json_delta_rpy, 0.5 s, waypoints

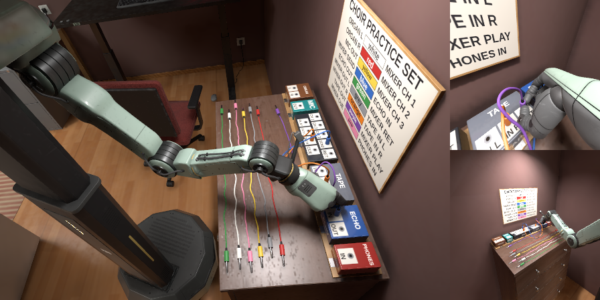R 155 -770 68, 48 -33 -81, -56 -83 1, 0, tips 23 43 129, 25 68 131, 8 54 75, -13 52 68. Base. Camera -319 -712 797, 57 32 -76, 36 -92 -12

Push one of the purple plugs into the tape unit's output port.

{"arm": {"position": {"x": 4.5, "y": -0.4, "z": -18.0}, "rotation": {"roll": 1.1, "pitch": -0.2, "yaw": 0.0}, "thumb": {"thumb_x": 2.3, "thumb_y": 20.7, "thumb_z": -11.9}, "index": {"index_x": 3.7, "index_y": -21.0, "index_z": -13.9}, "middle": {"middle_x": 0.0, "middle_y": -0.8, "middle_z": 0.5}, "ring": {"ring_x": 0.0, "ring_y": 0.1, "ring_z": 0.0}}, "base": {"forward": -0.5, "left": 0.0, "turn_left": 0.0}}
